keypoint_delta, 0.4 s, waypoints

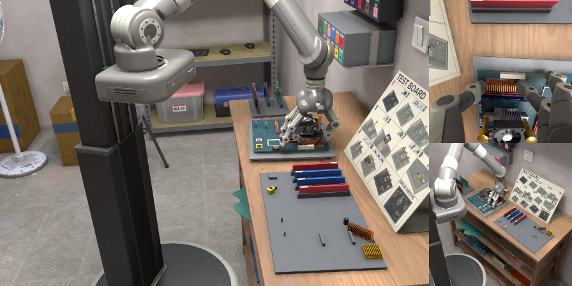R 273 663 1292, 0 100 0, -100 0 5, 52, tips 0 -39 175, 30 96 176, 0 37 177, -30 95 176. Base. Camera 717, -3 46 89, 100 7 0

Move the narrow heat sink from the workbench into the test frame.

R499518501486499499514500498t500537487i500499500m500445475r500499501 B500500500
